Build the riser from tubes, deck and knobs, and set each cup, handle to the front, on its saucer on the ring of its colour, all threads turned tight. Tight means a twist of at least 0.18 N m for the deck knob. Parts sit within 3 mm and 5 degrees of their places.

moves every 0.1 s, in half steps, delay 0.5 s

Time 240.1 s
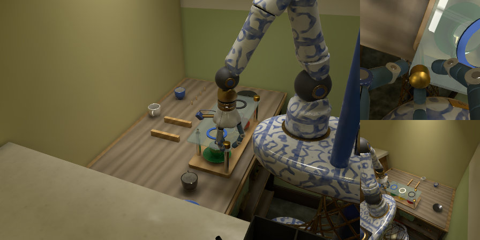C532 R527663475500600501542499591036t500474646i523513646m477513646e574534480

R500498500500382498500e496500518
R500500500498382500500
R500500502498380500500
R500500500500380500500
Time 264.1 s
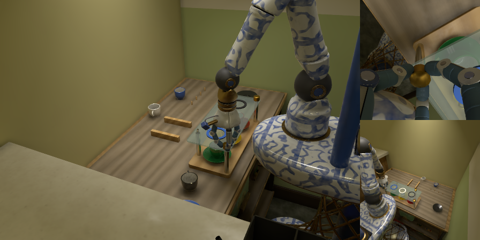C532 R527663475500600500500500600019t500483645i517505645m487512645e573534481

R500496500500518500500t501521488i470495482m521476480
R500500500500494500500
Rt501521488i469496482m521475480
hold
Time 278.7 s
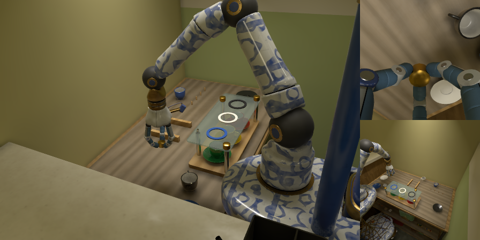C532 R476659483499600501495501400020t500481646i516508646m484508646e538546467

R558494546500488498500
R538504532
R518506516500498500500
hold
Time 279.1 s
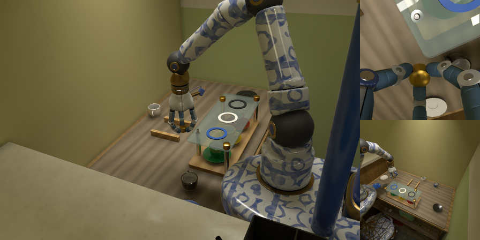C532 R495653496500600501513501401020t500481646i516508646m484508646e552541465

hold
hold
R498516500
R498534498
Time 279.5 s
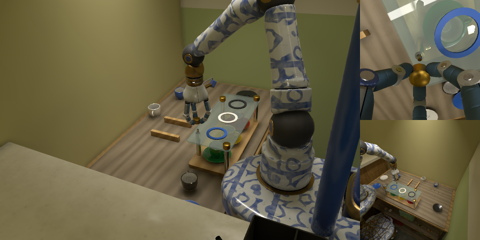C532 R504653503500600500519500402020t500481646i516508646m484508646e557541466

R498536498e494516524
R498528498e496512520
R500522498502500500500e496508514
R500516500e496506508
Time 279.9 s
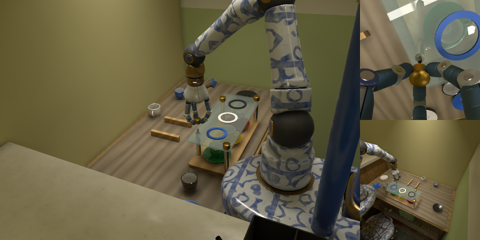C532 R504655503500600501519500402020t500481646i516508646m484508646e557542467

R502512500
hold
hold
R502492500
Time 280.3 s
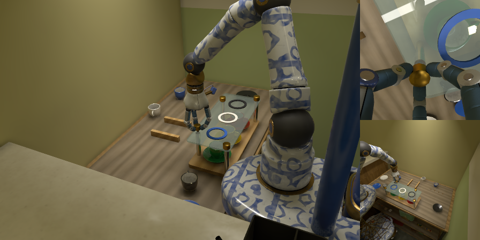C532 R504661503500600501519501402020t500482645i515508646m484508645e556544471

R502474500
R500462500
R500460498
R500476500
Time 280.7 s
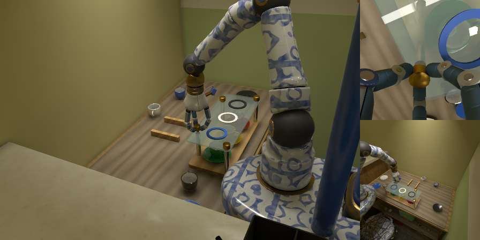C532 R504661503500600502519502402020t500482645i515508646m484508645e556544471

R498492500
hold
R500498500
R502502500
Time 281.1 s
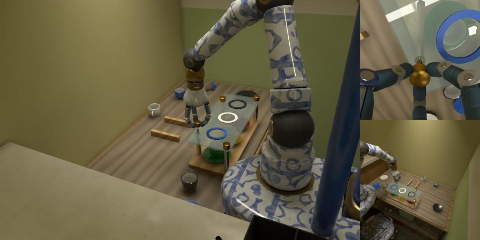C532 R504654503500600501519501402020t500481645i516508646m484508646e558542466

R500516500
R500532502
R500534502
R502528500
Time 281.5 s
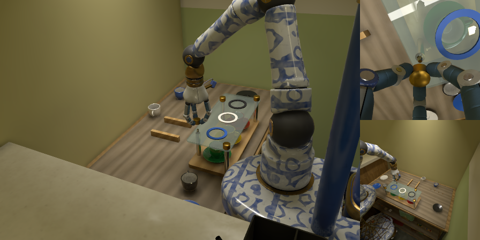C532 R504653503500600501519501402020t500481645i516508646m484508646e558541466

R500520498500500500500
R500514500
R500508500
hold
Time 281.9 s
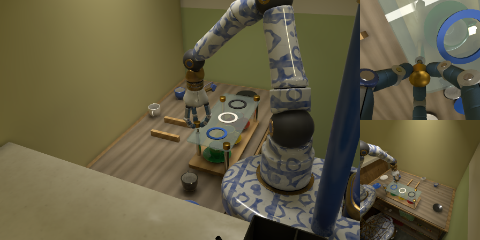C532 R504659503500600501519501402020t500481645i516508646m484508646e556544469

hold
R498502500500550500500
R498502500500600500500
R498502502500618500500
